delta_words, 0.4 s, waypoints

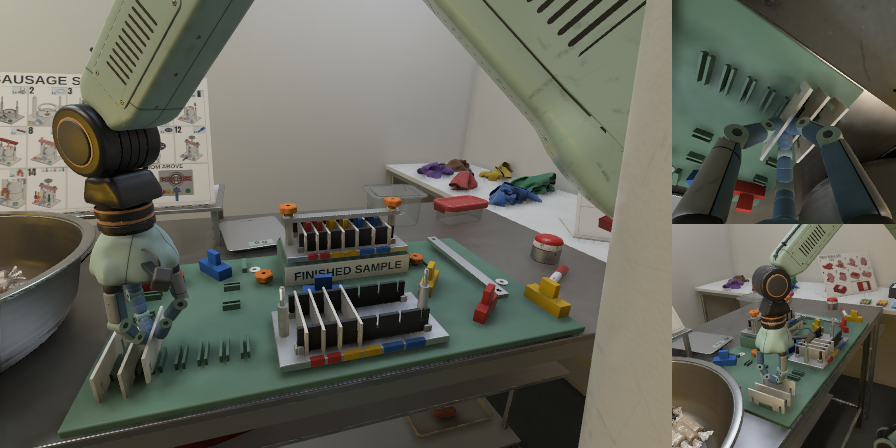R -244 296 376, 0 100 1, -96 0 -27, 2, tips 0 -10 147, 6 5 146, -7 5 146. Base. Camera 1225, 1 35 94, 100 -2 0

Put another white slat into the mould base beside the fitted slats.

R right 49 up 75 away 13 close 2t500509496i492492494m508493494 B500500500
